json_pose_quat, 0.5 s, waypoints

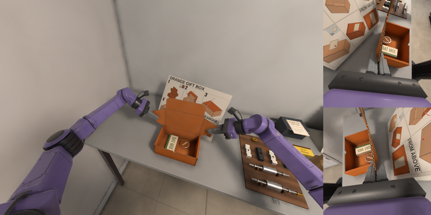R 602 -133 153, 20 76 -61, 97 -25 0, 7. L 632 171 152, 4 -78 -62, -100 -5 0, 7. Base. Camera 132 20 683, 73 17 -66, 23 -97 0
{"right": {"position": [0.602, -0.133, 0.153], "rotation": [0.267, -0.710, -0.550, -0.349], "gripper": 0.007}, "left": {"position": [0.632, 0.171, 0.152], "rotation": [0.300, 0.652, -0.620, 0.317], "gripper": 0.007}, "base": [0.000, 0.000, 0.000]}

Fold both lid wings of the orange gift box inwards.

{"right": {"position": [0.582, -0.123, 0.153], "rotation": [0.188, -0.809, -0.389, -0.398], "gripper": 0.006}, "left": {"position": [0.610, 0.165, 0.152], "rotation": [0.223, 0.766, -0.470, 0.378], "gripper": 0.006}}
